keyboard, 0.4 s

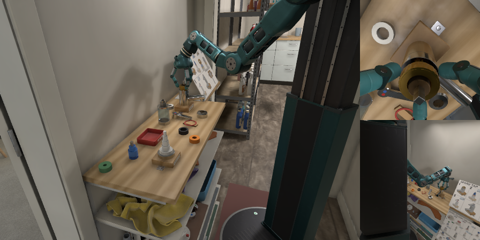R 11 344 1159, 0 100 0, 98 0 -19, 52, tips 0 -34 152, 29 17 152, -30 17 153. Base. Camera 1381, -1 43 90, 100 3 0

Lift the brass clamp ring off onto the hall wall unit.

> a1 w1 e23
